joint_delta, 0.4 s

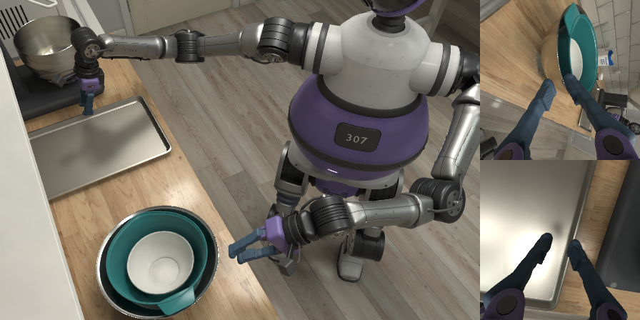R joints -29 58 67 86 -125 100 8, 244 -783 71, 21 -20 -96, -72 -69 -2, 26. L joints 64 -9 -48 65 -124 59 -109, 603 -201 152, 32 -77 -55, 14 -53 84, 16. Torso joints 252. Camera 974 -87 970, -59 -18 -79, -29 96 0

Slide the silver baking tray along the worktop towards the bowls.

R485494526466491477443500 L512481486460487475475497
